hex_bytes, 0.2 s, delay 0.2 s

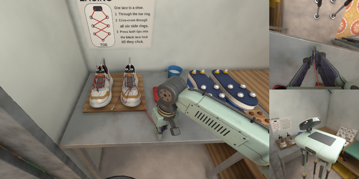R 113 486 269, 0 100 -1, -96 0 -27, 4. Base. Head -17 41. Camera 516, 0 66 75, 100 0 0

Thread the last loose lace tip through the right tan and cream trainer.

7F7800809805809809FEF800800800800800
